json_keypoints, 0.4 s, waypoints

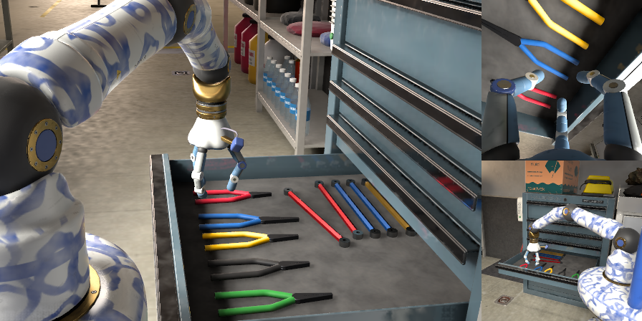R 684 -1 85, 0 0 -100, -36 93 0, 58, tips 0 -40 147, 31 18 147, -31 18 147. Camera -369 -342 574, 90 24 -36, 27 -96 2
{"arm": {"points": [684.8, -0.6, 204.8, 698.4, -37.2, 84.8, 670.3, 35.7, 84.8], "thumb": [0.0, -40.0, 147.0], "index": [30.7, 17.8, 147.0], "middle": [-30.8, 18.0, 147.0]}}

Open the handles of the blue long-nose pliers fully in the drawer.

{"arm": {"points": [684.7, -0.7, 204.8, 695.1, -29.1, 84.8, 673.3, 27.4, 84.8], "thumb": [0.0, -30.1, 147.0], "index": [22.8, 13.1, 147.0], "middle": [-22.9, 13.3, 147.0]}}
